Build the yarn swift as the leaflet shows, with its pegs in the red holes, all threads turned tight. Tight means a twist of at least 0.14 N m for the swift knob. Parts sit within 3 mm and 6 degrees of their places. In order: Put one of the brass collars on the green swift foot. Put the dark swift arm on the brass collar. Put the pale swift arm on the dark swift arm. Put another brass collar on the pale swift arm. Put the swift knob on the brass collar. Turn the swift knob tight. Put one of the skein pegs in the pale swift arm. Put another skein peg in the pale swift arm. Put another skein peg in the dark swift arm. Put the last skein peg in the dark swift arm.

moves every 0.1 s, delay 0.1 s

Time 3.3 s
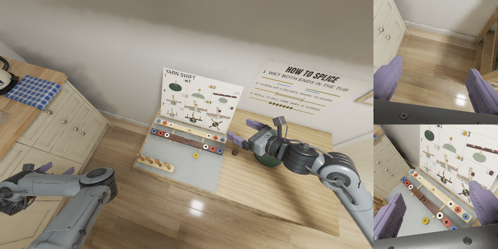C565 R548638314446552566582514556094e628617208 L352691288503574567597513481094e431632261

R490519513497502500500e505489521
R495521513498503499500e505488520
R499522513498503499500e506486518
R505524511498504498500e506485517
R510525511498505497500e506484515
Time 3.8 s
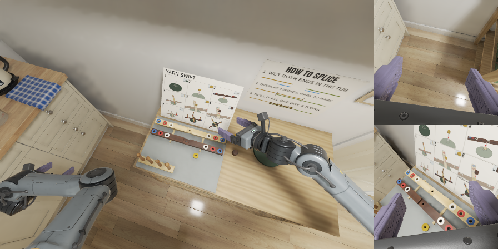C565 R543649322448555565584517552094e631611220 L352691288503574567597513481094e431632262

R515525510498506497500e505485513
R519523509499506496500e505485511
R523523508499506495500e505485510
R526521508499506495500e505485508
R528518507500506496500e504486506
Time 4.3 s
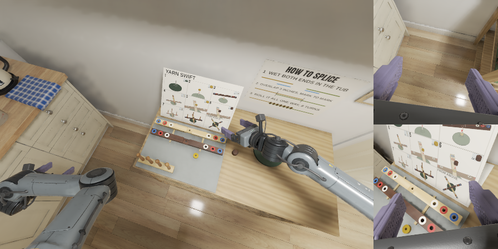C565 R552663327460560569590512542094e634602227 L352691288503574567597513481094e431632262

R529517506500506496500e504487505
R529515505500506495500e504489503
R527512504500506496500e503490503
R525510503500505496500e503490502
R522508503501504497500e502492502
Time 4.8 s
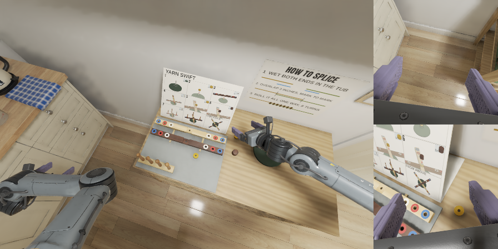C565 R568671330473563572595505531094e636596229 L352691288503574567597513481094e431632262

R519506502501504497500e502494501
R514504501e502496500
R510503500500502499500e501497500
R505502500
hold
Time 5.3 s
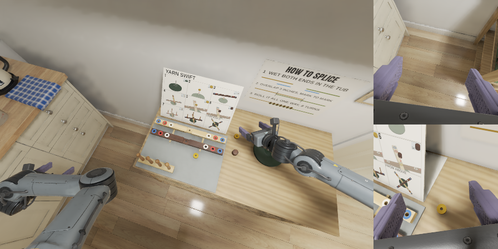C565 R578674331480564574597500526094e637592230 L352691288503574567597513481094e431632262

hold
hold
R498509502500495500460
R496520504500491500460
R494532508500488500460
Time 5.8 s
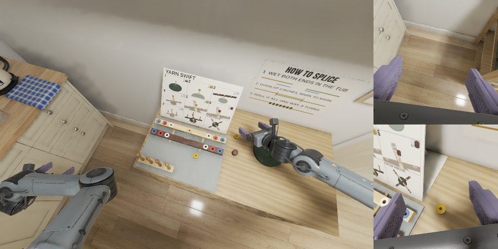C565 R577678332477564573595500530094e636593230 L352692288503574567597513481094e431632262

R494541510500487500500
R494543510500488500500
R494540508500489499470
R495531506500490499500
R496520504500493500500
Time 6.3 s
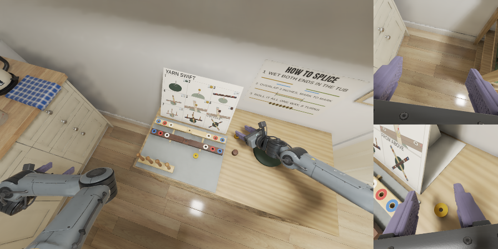C565 R574699337461564566586500551052e628604239 L352691288503574567597513481094e431632262

R498510502
R500504500500499500500
hold
hold
R500510500
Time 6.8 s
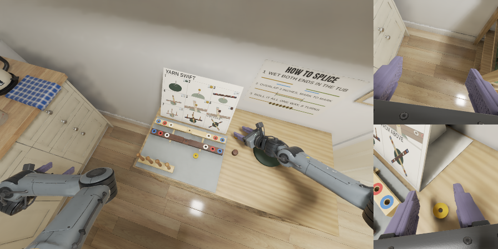C565 R573703338458564564583500555052e625607241 L352691288503574567597513481094e431632262

R500520499
R499525499
R500524500
R500521500
R500516500
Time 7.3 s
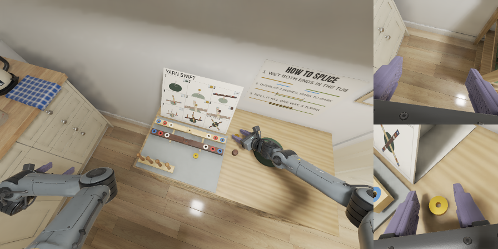C565 R573714337457564564583500555052e619613243 L352691288503574567597513481094e431632262

R500509500
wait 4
R500500500500500500460
R500500500500500500460
R500500500500500500460
hold
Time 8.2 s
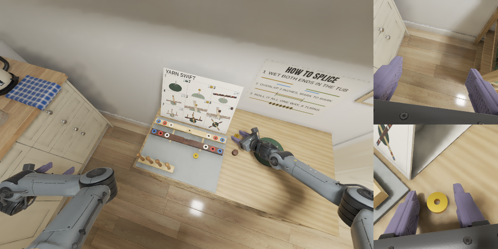C565 R573717337458564564584500555052e616616244 L352691288503574567597513481094e431632262

R500500500500500500460
hold
hold
hold
R500494500
R500484500
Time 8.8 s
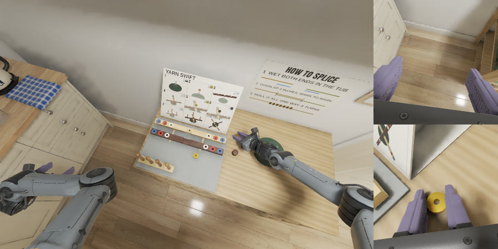C565 R573717337458564564584500555029e616616244 L352691288503574567597513481094e431632262

R506474498500504500500
R516468493500510500500
R528467487500517500500
R540469482500524500500e528476473
R546471479500528500500
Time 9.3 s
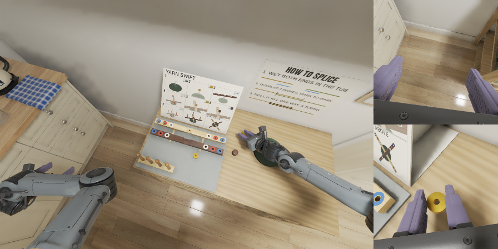C565 R580704334468564570591500542029e627607236 L352691288503574567597513481094e431632262

R548471478500531500500
R548472476500532500500
R548472475501531500500
R544476476501528500500
R538485478500524500500
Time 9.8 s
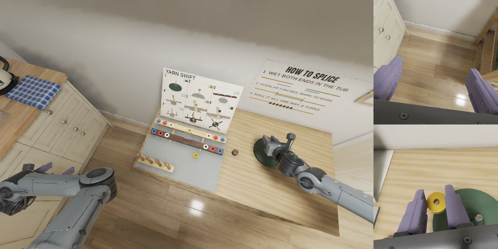C565 R606687321511564576599500485029e638594222 L352691288503574567597513481094e431632262

R526497485500516500500
R512510493500507500500
R503514498
R500508500
hold
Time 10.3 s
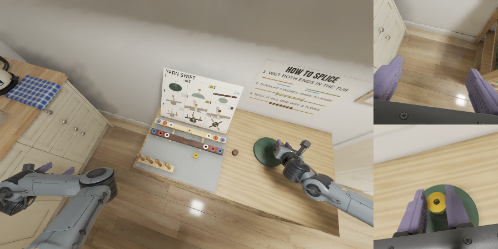C565 R618687314530564571592500461029e640592219 L352691288503574567597513481094e431632262

hold
hold
R499501500
R500503501
R500505501
R499505501
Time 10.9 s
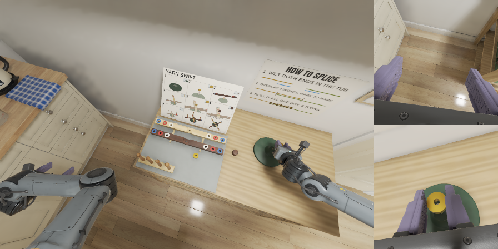C565 R618688314530564571592500461029e639593219 L352691288503574567597513481094e431632262

R500505500
R500505500
R500505500
R499506500
R500506500
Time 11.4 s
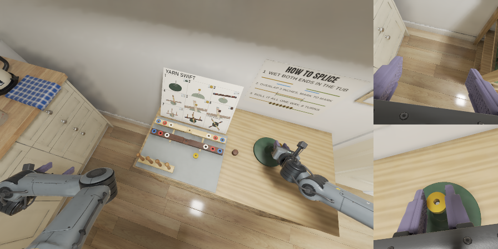C565 R618691314530564571592500461029e638595220 L352691288503574567597513481094e431632262

R501505500
R500505500
R500505500
R500505500
R500505500
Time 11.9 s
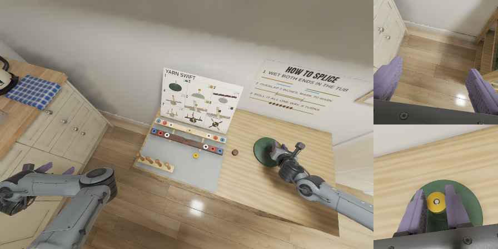C565 R617694314529564571592500461029e638597220 L352691288503574567597513481094e431632262

R500505500
R500505500
R500505500
R500506500
R500506500
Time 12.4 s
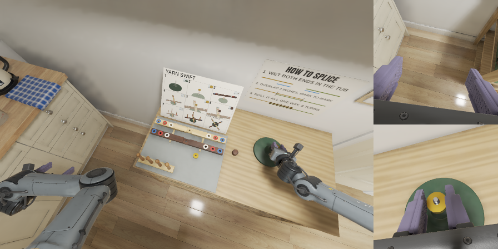C565 R618697314529564571592500461029e637599221 L352691288503574567597513481094e431632262

R500505500
R500505500
R500505500
R500505500
R500505500
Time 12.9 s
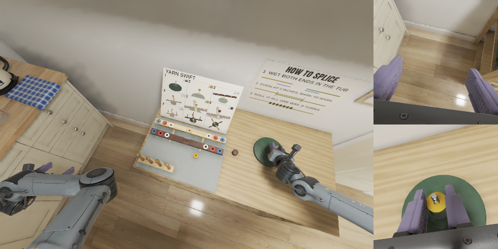C565 R618700314529564571592500461029e635601222 L352691288503574567597513481094e431632262

R500505500
R500505500
R500505500
R500505500
R500505500
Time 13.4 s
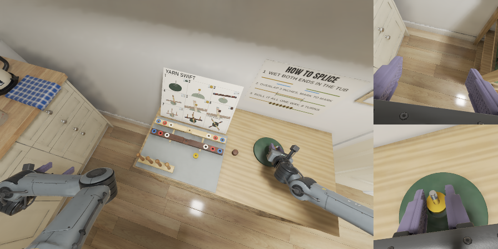C565 R618703314530564571592500461029e634603222 L352691288503574567597513481094e431632262

R500505500
R500504500
hold
hold
hold
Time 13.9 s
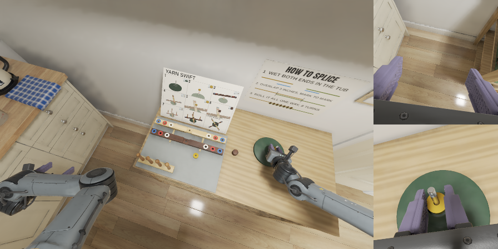C565 R618705314529564571592500461027e633605223 L352691288503574567597513481094e431632262

hold
R500500500500500500519
hold
hold
hold
hold
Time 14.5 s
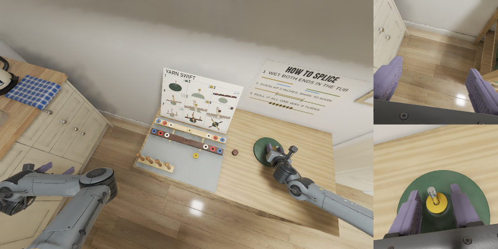C565 R618705314529564571592500461046e633605223 L352691288503574567597513481094e431632262

hold
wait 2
R497493492
R493486484
R489480478
R483477478500498500504
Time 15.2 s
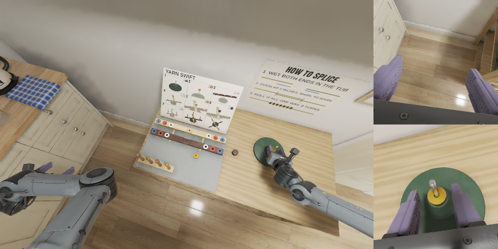C565 R615701309530564571592500461046e635602221 L352691288503574567597513481094e431632262

R467485491500492500500e503493500
R451495505500485499500
R441500514501481500500
R440501514501480500500
R440501513500478500500
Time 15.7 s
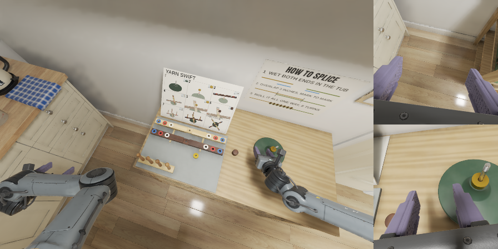C565 R592696309512564576599500484050e635602222 L352691288503574567597513481094e431632262

R439501514500476500500
R439501514500473500500
R439502513500470501500
R440502512500469501500e489502525
R440502511500468500500
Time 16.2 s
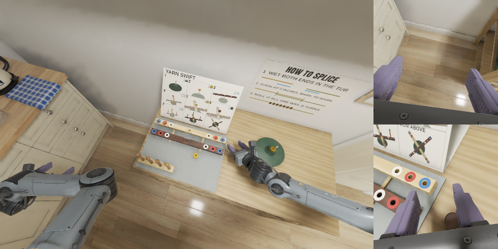C565 R558697317474563573594500534050e629608231 L352691288503574567597513481094e431632262

R439501510499468500500
R440501508499470500500
R441501508500471500500
R442502507500472500500
R446501507499475500500
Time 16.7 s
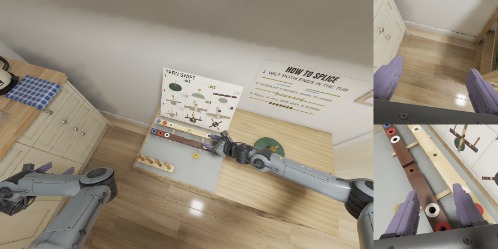C565 R524698322438564547560499580050e618610248 L352691288503574567597513481094e431632262

R452501507499479500500
R464501505500484500500
R476500503500489500500
R489500501
R497500501
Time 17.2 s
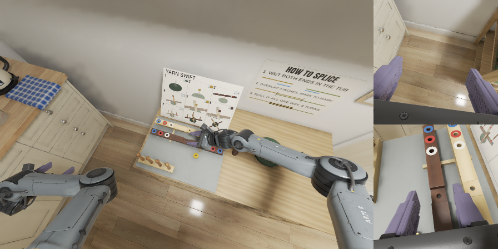C565 R504698325427564525532500595050e601611264 L352691288503574567597513481094e431632262

hold
hold
R500511500
R500523500500499500500
R500526499
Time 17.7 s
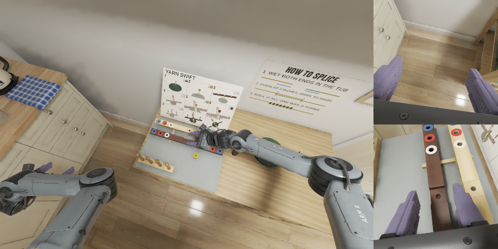C565 R504702325427564524532500595050e599612264 L352691288503574567597513481094e431632261

R500523501
R501521500
R500518500
R500510500
hold
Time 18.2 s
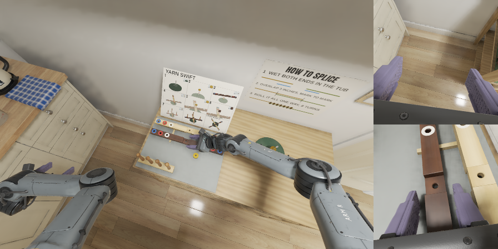C565 R504713325427564524531500595050e592618264 L352691288503574567597513481094e431632262

hold
hold
R500500500500500500460
R500500500500500500460
R500500500500500500460
R500500500500500500460
